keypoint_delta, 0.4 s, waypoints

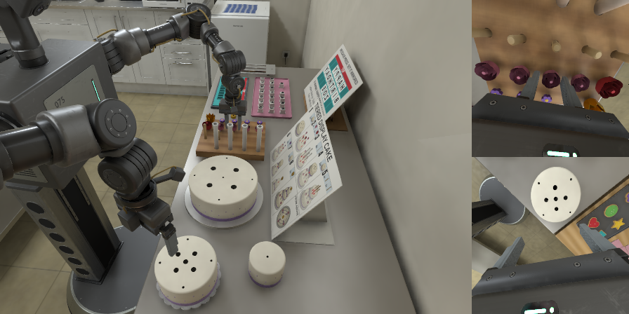R -180 534 350, 0 100 0, 82 0 -58, 110. L -11 718 1018, 0 100 0, -98 0 17, 42. Base. Camera 1579, 0 66 75, 100 0 0

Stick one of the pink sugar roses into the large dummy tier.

R500500500 L499507501500501500500500500 B500500500
